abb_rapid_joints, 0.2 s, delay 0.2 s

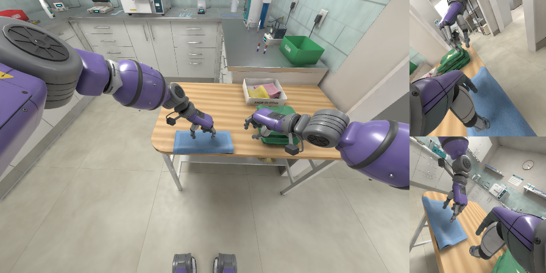R joints 66 69 -58 122 48 -33 25, 492 -173 921, 25 18 -95, 77 55 31, 16, tips 15 25 124, 15 68 126, 6 44 74, -10 40 66. L joints 122 15 -137 73 -15 32 97, 533 5 841, 0 0 -100, 0 100 0, 45, tips 15 -6 125, 15 -88 126, 6 -44 74, -10 -40 66. Torso joints 434. Base. Head 0 52. Camera 161 0 1310, 62 0 -78, 0 -100 0
T_ROB_R: MoveAbsJ [66.5,69.5,-58.5,122.2,47.9,-32.7,25.2], vmax, fine, tool0;
T_ROB_R: g_MoveTo 16.4;
T_ROB_R: Set_thumb [14.8,24.5,124.3];
T_ROB_R: Set_index [15.5,68.3,125.6];
T_ROB_R: Set_middle [6.1,43.6,74.1];
T_ROB_R: Set_ring [-9.8,40.3,65.9];
T_ROB_L: MoveAbsJ [122.1,15.3,-136.8,73.1,-15.5,32.2,96.6], vmax, fine, tool0;
T_ROB_L: g_MoveTo 45.5;
T_ROB_L: Set_thumb [15.2,-5.5,124.6];
T_ROB_L: Set_index [14.6,-88.0,125.5];
T_ROB_L: Set_middle [6.3,-44.0,74.3];
T_ROB_L: Set_ring [-9.7,-40.4,65.7];
Set_torso [434.4];
Set_base [0.0,0.0,0.0];
Set_head [-0.1,51.7];

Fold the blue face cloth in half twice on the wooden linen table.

T_ROB_R: g_MoveTo 16.7;
T_ROB_R: Set_thumb [15.0,25.2,124.3];
T_ROB_R: Set_index [15.3,67.7,125.6];
T_ROB_R: Set_middle [5.7,43.5,74.0];
T_ROB_R: Set_ring [-9.8,40.6,65.7];
T_ROB_L: MoveAbsJ [119.2,15.2,-135.6,70.9,-17.0,32.5,96.0], vmax, fine, tool0;
T_ROB_L: g_MoveTo 45.4;
T_ROB_L: Set_thumb [15.1,-5.9,124.5];
T_ROB_L: Set_index [14.7,-88.2,125.5];
T_ROB_L: Set_middle [6.3,-43.9,74.3];
T_ROB_L: Set_ring [-9.8,-40.7,65.4];
Set_base [0.1,0.0,0.0];
